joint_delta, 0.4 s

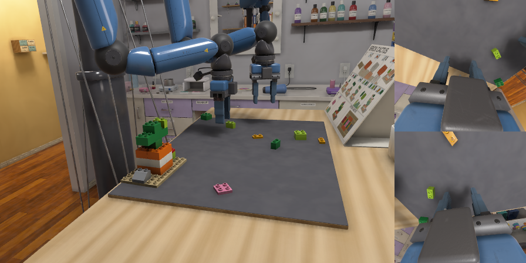R joints -46 3 95 0 -99 39, 327 58 70, 0 0 -100, 13 -99 0, 49. L joints 0 -1 106 0 -106 -61, 412 216 102, 0 0 -100, -88 -48 0, 49. Torso joints 832. Base. Camera 740 -810 321, -49 82 -29, 87 49 -5

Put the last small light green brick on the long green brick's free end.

R502498502501500498500 L497500500499499503500 B504568462
